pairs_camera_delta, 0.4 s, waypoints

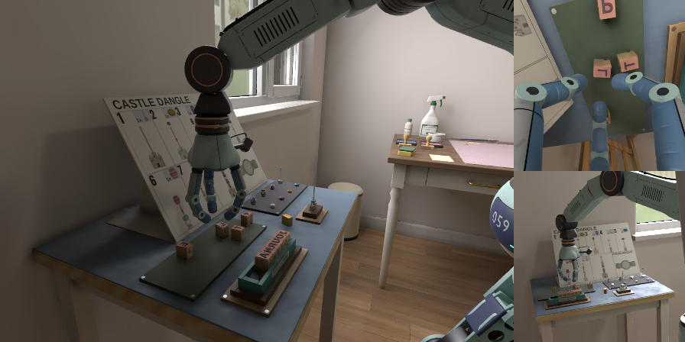R -78 76 565, 0 96 27, 36 26 -90, 31, tips 0 -24 146, 21 12 147, -20 12 146. Camera 296, 1 -96 -28

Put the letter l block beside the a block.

position x=+3 y=+24 z=+7 rotation rx=+0.3 ry=+1.6 rz=+0.8 grip=+1 thumb thumb_x=+0 thumb_y=+0 thumb_z=+0 index index_x=+0 index_y=+0 index_z=+0 middle middle_x=+0 middle_y=-1 middle_z=+0
